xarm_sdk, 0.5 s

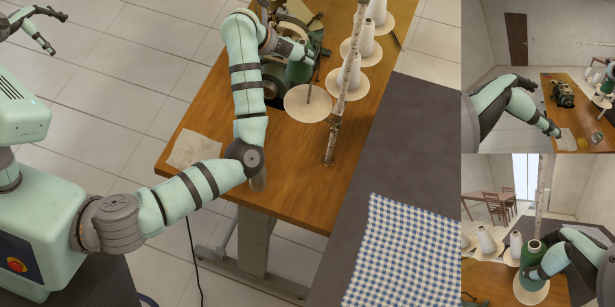R 647 -424 424, 63 -13 -77, -21 -98 0, 43, tips 13 9 105, 17 63 105, 3 66 105. L 374 56 559, 25 -70 -67, -96 -29 -5, 81, tips 13 10 103, 18 -89 104, 3 -89 105. Camera -363 -681 1530, 51 23 -83, 39 -92 -1
right.set_servo_cartesian([647.1, -424.1, 423.9, -179.7, -39.9, -12.6])
right.set_gripper_position(449)
right.move_thumb(12.8, 9.5, 104.6)
right.move_index(17.4, 63.5, 105.1)
right.move_middle(3.0, 65.8, 105.0)
left.set_servo_cartesian([373.6, 55.9, 558.6, -175.6, -47.9, -76.6])
left.set_gripper_position(850)
left.move_thumb(12.7, 10.3, 103.3)
left.move_index(17.8, -89.0, 104.3)
left.move_middle(3.4, -89.5, 105.3)

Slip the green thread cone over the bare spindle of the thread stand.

right.set_servo_cartesian([654.8, -455.5, 419.5, -180.1, -40.5, -13.1])
right.set_gripper_position(297)
right.move_thumb(14.0, 32.9, 100.4)
right.move_index(17.0, 48.3, 102.2)
right.move_middle(3.3, 57.0, 103.1)
left.set_servo_cartesian([374.1, 55.4, 558.5, -175.5, -47.9, -76.6])
